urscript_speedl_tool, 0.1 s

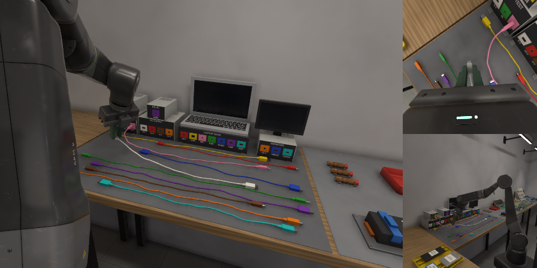R -275 318 678, -31 90 30, 70 1 71, 12. Base. Camera 392, 2 40 92, 100 -6 0

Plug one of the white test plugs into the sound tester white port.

speedl(in_tool([0.104, 0.007, 0.040, -0.35, 0.03, 0.60]), a=5)
rq_move(255)
set_base([0.000, 0.000, 0.00])
